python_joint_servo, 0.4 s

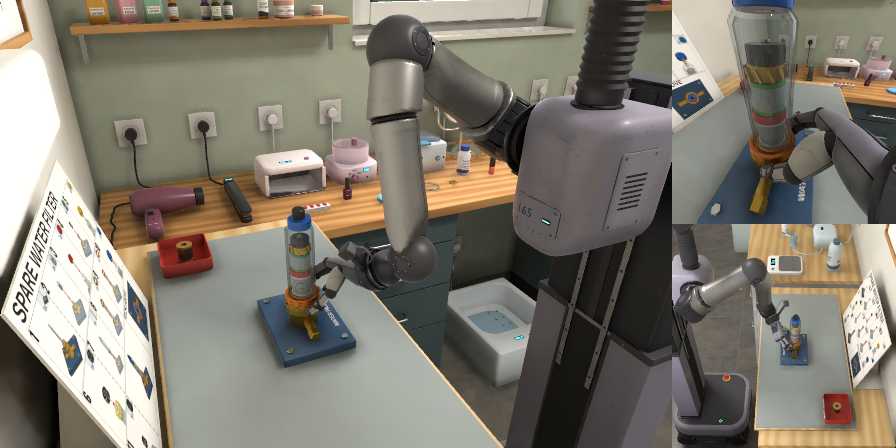R joints 127 -5 28 123 78 75 49, 455 -125 69, 73 -9 -68, -13 -99 0, 49, tips 10 9 104, 20 71 105, 5 70 105, -8 36 47. Torso joints 791. Base. Camera 652 501 533, -33 -83 -45, -93 37 -1
arm.servo_j([2.212, -0.081, 0.489, 2.140, 1.358, 1.301, 0.857])
arm.gripper.move(0.049)
arm.move_thumb(0.010, 0.009, 0.104)
arm.move_index(0.020, 0.071, 0.105)
arm.move_middle(0.005, 0.070, 0.105)
arm.move_ring(-0.008, 0.036, 0.047)
torso.move(0.791)
base.move(0.000, 0.000, 0.000)

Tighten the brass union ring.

arm.servo_j([2.221, -0.081, 0.473, 2.167, 1.305, 1.283, 0.865])
arm.gripper.move(0.035)
arm.move_thumb(0.014, 0.016, 0.103)
arm.move_index(0.020, 0.066, 0.105)
arm.move_middle(0.005, 0.065, 0.104)
